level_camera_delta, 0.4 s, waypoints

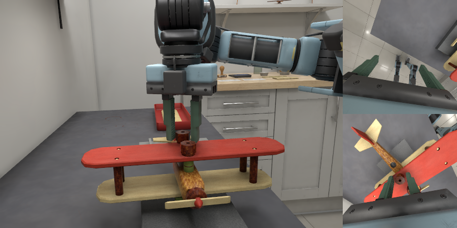R 16 142 457, 0 100 0, 94 0 -34, 33. L 219 86 177, 0 100 0, -36 0 93, 110. Base. Camera 288, -1 22 97, 100 3 0

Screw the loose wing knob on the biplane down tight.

R500499500500495500467 L500500500
